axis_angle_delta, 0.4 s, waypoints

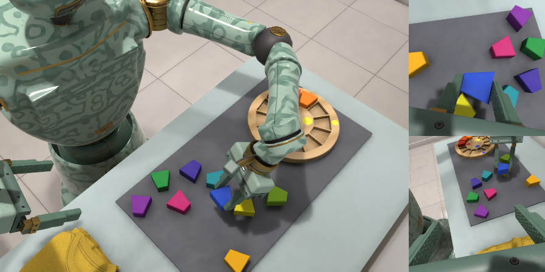R 444 -187 1012, 8 77 -63, 100 -6 5, 110. L 591 84 856, -16 -48 -86, -95 33 0, 43. Base. Camera 825 -171 1600, -43 36 -83, 64 77 0

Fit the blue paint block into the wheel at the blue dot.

right position: 0.0 0.0 0.0; rotation: -0.74 -0.66 -0.15 0.1
left position: -1.0 4.6 0.7; rotation: 0.00 0.00 1.00 25.1; gripper: 3.5
base: 0.0 0.0 0.0
